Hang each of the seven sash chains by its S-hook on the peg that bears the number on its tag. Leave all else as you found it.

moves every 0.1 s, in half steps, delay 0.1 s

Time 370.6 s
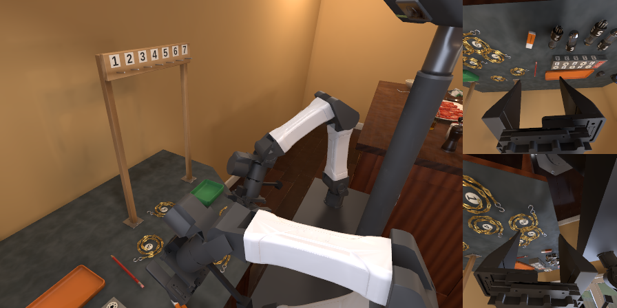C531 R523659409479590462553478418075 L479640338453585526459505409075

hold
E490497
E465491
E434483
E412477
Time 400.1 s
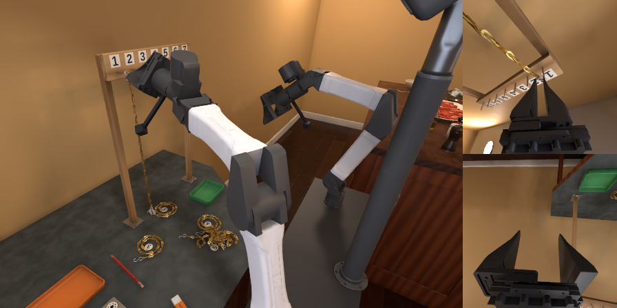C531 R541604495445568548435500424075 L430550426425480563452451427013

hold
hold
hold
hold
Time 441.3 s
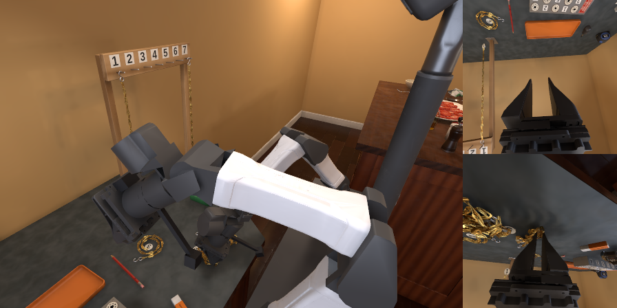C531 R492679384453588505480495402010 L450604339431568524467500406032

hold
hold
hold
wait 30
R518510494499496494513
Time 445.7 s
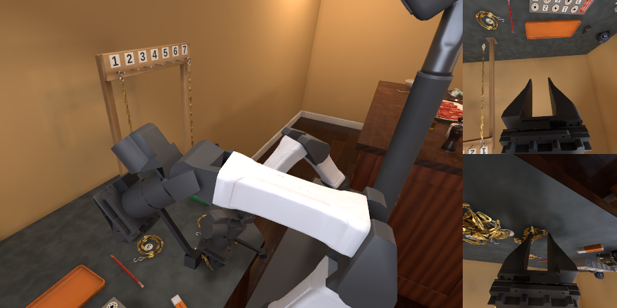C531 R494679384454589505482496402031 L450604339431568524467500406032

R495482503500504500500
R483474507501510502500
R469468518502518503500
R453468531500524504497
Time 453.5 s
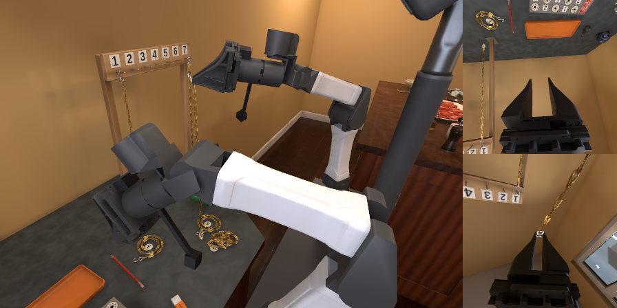C531 R476542414401485498500516401013 L450604339431568524467500406032

R490496639503530521500
R489500642503532521500
R491502641503532521500
R491502637505530520500
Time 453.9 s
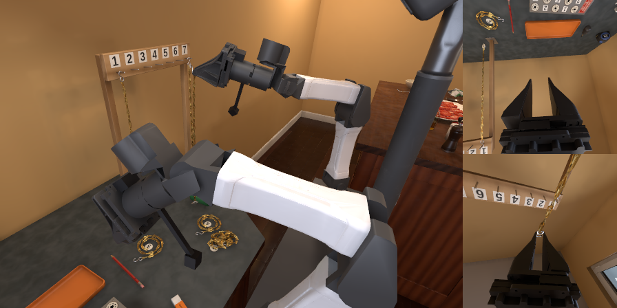C531 R474544437404475515480517403013 L450604339431568524467500406032

R491498632506528518500
R482498617505524516500
R475504597505520513500
R471508574503514510500
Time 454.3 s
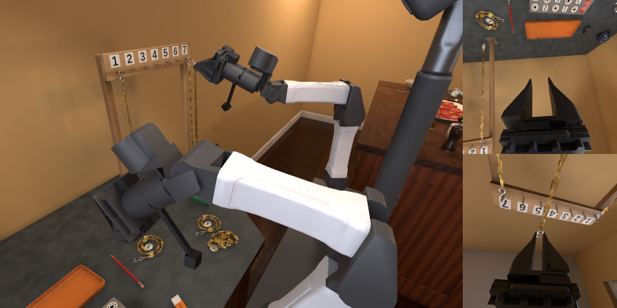C531 R471545462412465532460516410013 L450604339431568524467500406032

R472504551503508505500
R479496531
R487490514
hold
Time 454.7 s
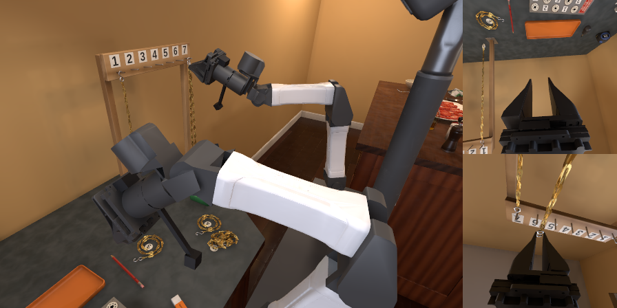C531 R465548474415462538454517413013 L450604339431568524467500406032

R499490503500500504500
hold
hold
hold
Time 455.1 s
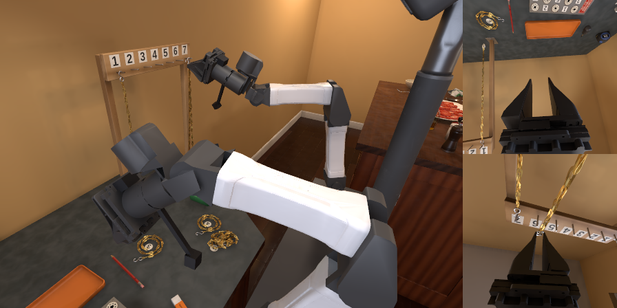C531 R465547474416461538453517413013 L450604339431568524467500406032

hold
hold
hold
hold
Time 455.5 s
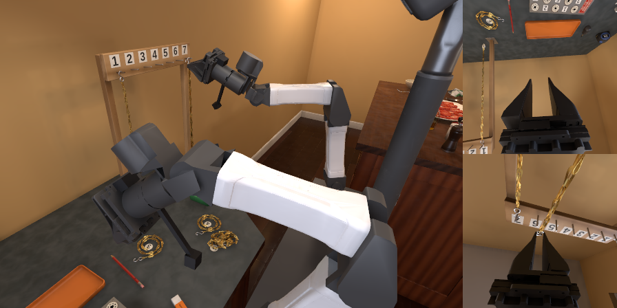C531 R465547474416461538453517413013 L450604339431568524467500406032

hold
hold
hold
hold
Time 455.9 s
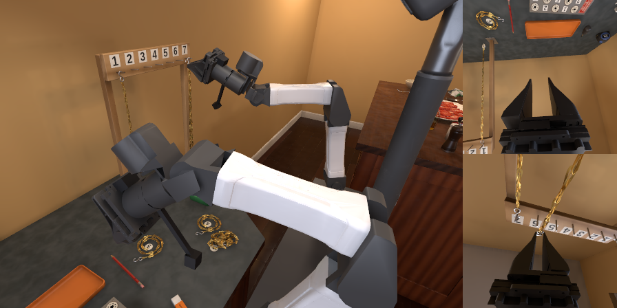C531 R465547474416461538453517413013 L450604339431568524467500406032

hold
hold
hold
hold
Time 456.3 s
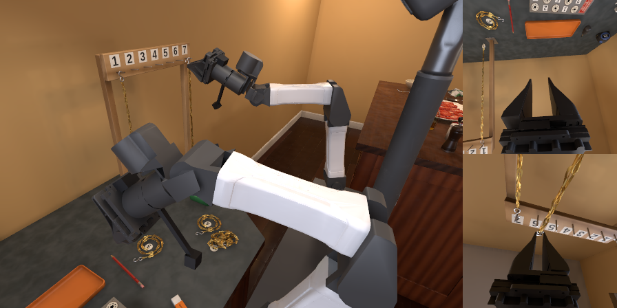C531 R465547474416461538453517413013 L450604339431568524467500406032

hold
hold
hold
hold
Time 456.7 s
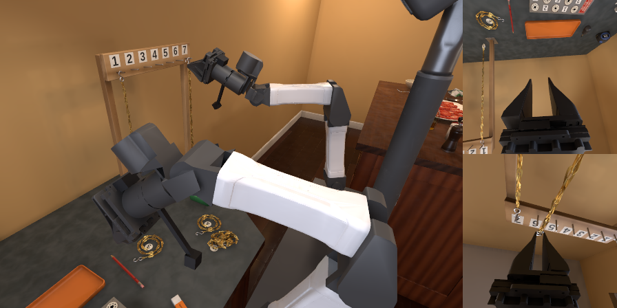C531 R465547474416461538453517413013 L450604339431568524467500406032

hold
hold
hold
hold
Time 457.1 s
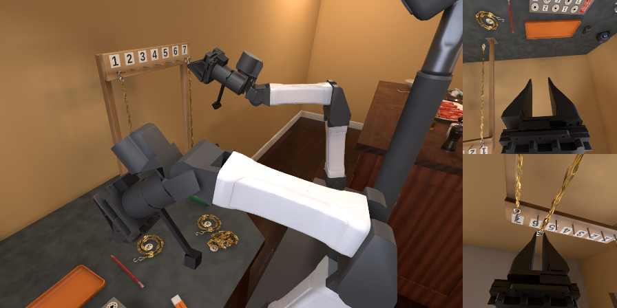C531 R465547474416461538453517413013 L450604339431568524467500406032

hold
hold
R496492505
R492492509500502504500
R490492510
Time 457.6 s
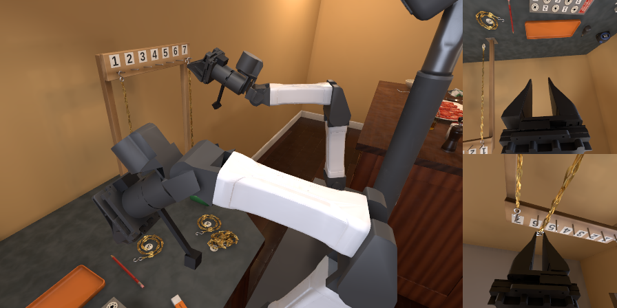C531 R464547475416461538453516413013 L450604339431568524467500406032

R490492510
R492490509
R493490508500502504500
R496492505
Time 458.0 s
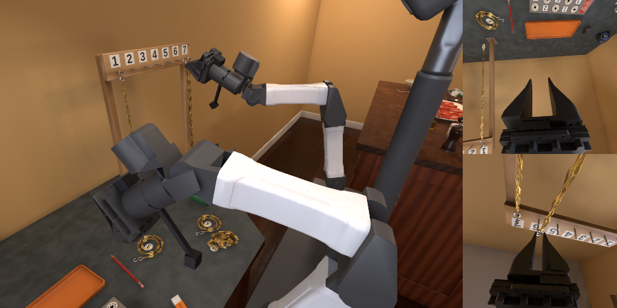C531 R462548477416461539452516414013 L450604339431568524467500406032

hold
hold
hold
hold
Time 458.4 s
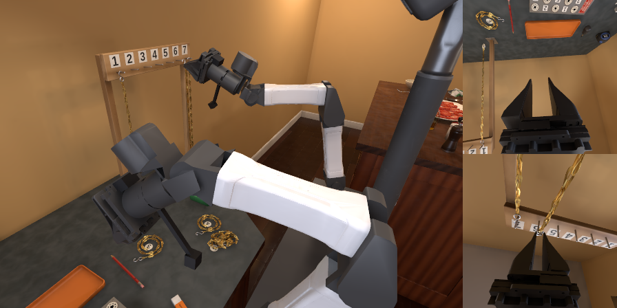C531 R461548477417461539452516414013 L450604339431568524467500406032

hold
hold
hold
hold
